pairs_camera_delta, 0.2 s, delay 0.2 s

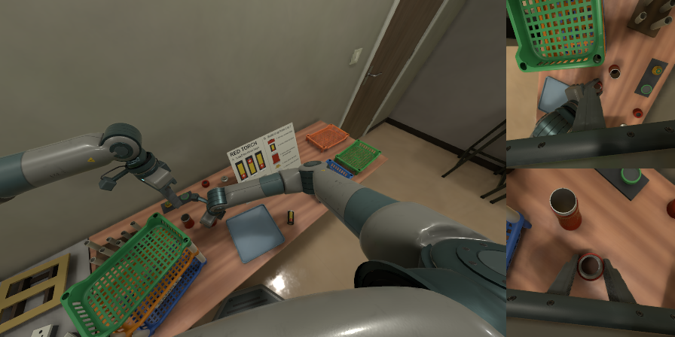R -201 242 794, -31 52 80, 40 -69 60, 48. L -257 118 570, 16 69 71, -84 -28 46, 0. Base. Camera 776, 0 -66 -75

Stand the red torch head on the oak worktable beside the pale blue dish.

R: position x=+1 y=+2 z=+1 rotation rx=+0.0 ry=+0.0 rz=+0.1 grip=+13 | L: position x=+0 y=+0 z=+0 rotation rx=+0.0 ry=+0.0 rz=+0.1 | base forward=+0 left=+0 turn_left=+0.0
